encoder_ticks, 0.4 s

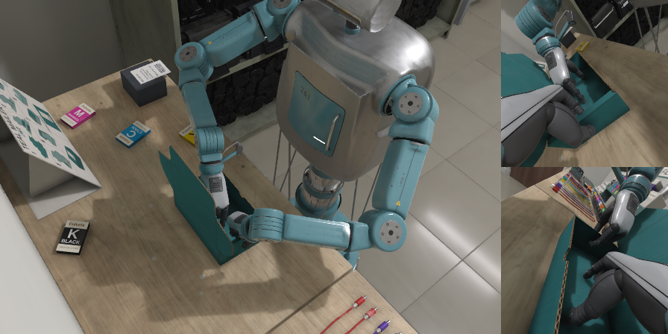R joints 70 22 -86 91 61 -49 9, 471 23 17, 1 0 -100, 46 89 0, 52, tips 14 0 125, 15 89 128, 6 45 63. L joints 52 31 -44 88 76 -82 -50, 486 144 47, 1 7 -100, -5 100 7, 0, tips 15 -34 123, 17 -53 122, 7 -45 58. Torso joints 347. Base. Camera 919 648 1169, -42 -48 -77, -79 61 5
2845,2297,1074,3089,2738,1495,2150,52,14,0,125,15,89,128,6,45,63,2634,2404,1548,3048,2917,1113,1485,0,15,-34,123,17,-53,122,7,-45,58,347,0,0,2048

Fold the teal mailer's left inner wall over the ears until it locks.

2831,2297,1068,3073,2736,1510,2138,38,16,7,126,15,87,128,6,45,63,2642,2385,1517,3017,2882,1104,1489,0,17,-50,117,18,-45,119,7,-45,62,346,0,0,2048
